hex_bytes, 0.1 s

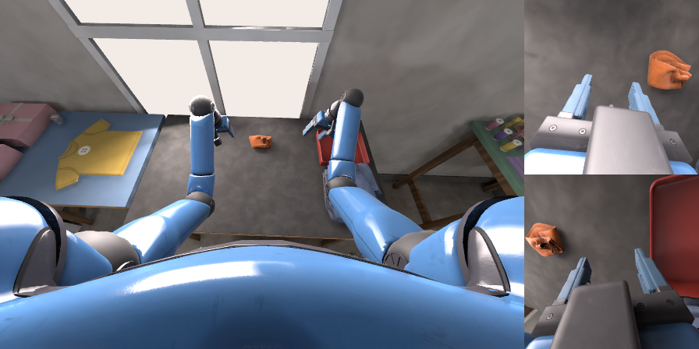R 232 620 536, -34 93 11, 94 34 -3, 70. L -167 609 528, 12 94 32, 99 -13 1, 58. Base. Head 0 62. Camera 722, 0 88 47, 100 0 0

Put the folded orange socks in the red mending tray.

8008008008008008004217FA7C17F77F97EF80C618800800800800800
